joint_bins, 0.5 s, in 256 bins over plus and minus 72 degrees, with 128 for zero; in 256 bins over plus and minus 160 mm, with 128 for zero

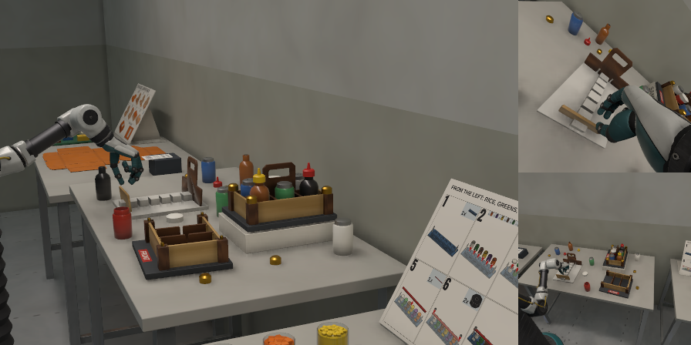R joints 4 18 111 9 -79 16, 458 -331 950, 0 0 -100, 98 -18 0, 12, tips 15 33 124, 24 61 126, 6 61 125, -10 40 66, -22 39 59. Torso joints 457. Base. Camera -309 -2244 1431, 53 82 -23, 84 -55 -2

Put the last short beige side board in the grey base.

128 128 128 128 128 128 33 128 128 128 128 128 128 128 128 128 128 128 128 128 128 128 128 128 128 128
